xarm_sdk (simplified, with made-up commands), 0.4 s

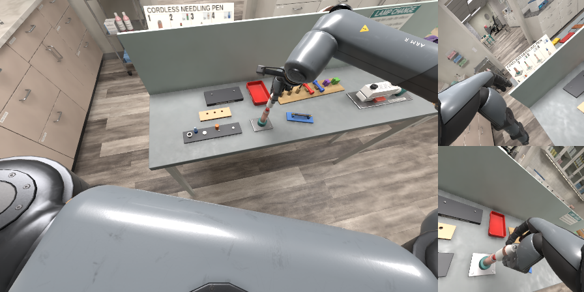R 550 -114 175, 1 -1 -100, 99 -11 1, 11, tips 16 27 123, 25 64 125, 6 45 63, -13 42 57. L 501 362 452, 0 0 -100, -97 -26 0, 96, tips 17 13 122, 29 -106 123, 6 -107 125, -18 -107 121. Base. Head 10 62. Camera 114 11 551, 47 8 -88, 17 -98 0
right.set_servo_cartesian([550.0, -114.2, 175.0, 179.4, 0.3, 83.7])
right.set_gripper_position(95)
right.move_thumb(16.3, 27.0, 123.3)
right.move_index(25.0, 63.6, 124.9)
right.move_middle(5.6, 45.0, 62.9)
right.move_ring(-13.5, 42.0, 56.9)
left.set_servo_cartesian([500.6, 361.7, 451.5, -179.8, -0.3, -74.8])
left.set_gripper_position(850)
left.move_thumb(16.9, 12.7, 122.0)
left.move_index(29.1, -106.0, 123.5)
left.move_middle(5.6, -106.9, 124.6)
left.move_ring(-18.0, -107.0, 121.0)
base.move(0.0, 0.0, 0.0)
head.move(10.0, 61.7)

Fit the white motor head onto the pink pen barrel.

right.set_servo_cartesian([549.8, -113.9, 167.0, 179.4, 0.1, 83.6])
right.set_gripper_position(0)
right.move_thumb(18.7, 37.5, 121.1)
right.move_index(24.0, 53.4, 121.8)
right.move_middle(5.6, 44.5, 63.6)
right.move_ring(-13.3, 41.7, 57.1)
left.set_servo_cartesian([500.3, 361.8, 451.6, -179.8, -0.3, -74.8])
head.move(10.0, 61.6)
